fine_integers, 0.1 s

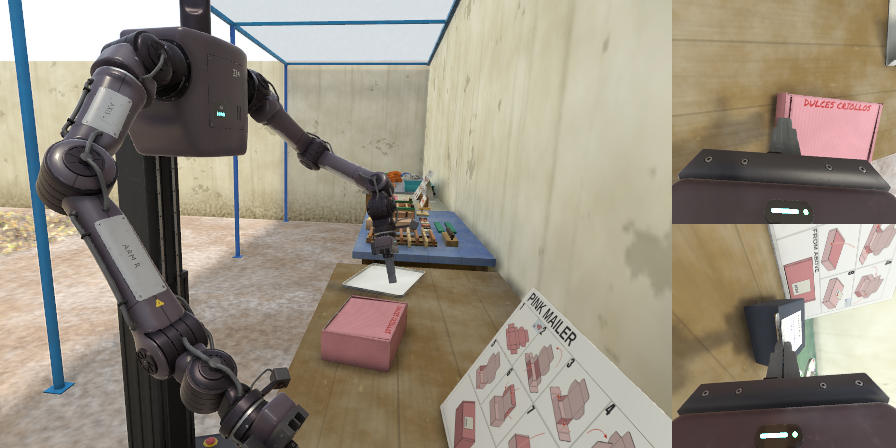R 556 -509 93, 86 -13 -49, 49 -8 87, 0. L 522 222 136, 25 -26 -93, -2 -97 26, 0. Base. Camera 683 -935 520, -27 94 -19, 96 28 2
55552,-50879,9287,16757,14324,8357,0,52216,22192,13570,28568,134,3644,0,0,0,0

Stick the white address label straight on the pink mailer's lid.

55433,-50869,9300,16837,14375,8310,46,52220,22166,13582,28578,131,3656,17,2,6,-5
